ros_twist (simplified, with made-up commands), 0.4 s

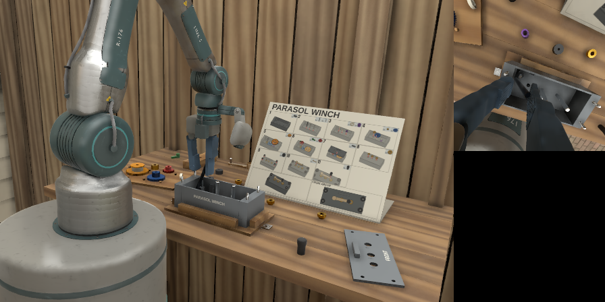R 385 33 111, 1 0 -100, 28 -96 0, 30. Base. Camera -350 -740 465, 70 67 -27, 70 -72 4

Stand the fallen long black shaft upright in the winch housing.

twist: {linear: {x: -0.037, y: 0.017, z: 0.006}, angular: {x: 0.00, y: 0.00, z: 0.07}}
gripper: {position: 0.030}
cmd_vel: {linear: {x: 0.000, y: 0.000}, angular: {z: 0.000}}
